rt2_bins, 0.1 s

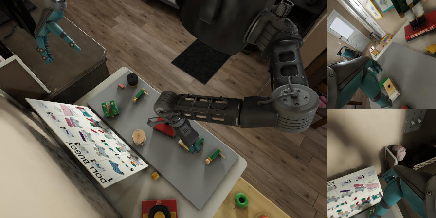R 596 -246 346, 13 58 -80, 76 -58 -30, 96, tips 15 -12 123, 21 106 124, 4 106 125, -13 107 122. L 459 220 71, -19 4 -98, -14 -99 -1, 83, tips 15 2 124, 24 -96 125, 7 -96 126, -10 -40 66. Base. Camera 716 308 817, -36 -31 -88, -67 74 2

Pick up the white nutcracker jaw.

0 128 128 128 128 128 128 0 128 128 128 128 128 128 128 128 128 128 128 128 128 128 127 130 128 134 35 128 128 128 128 128 128 128 128 128 128 128 128 128 128 128
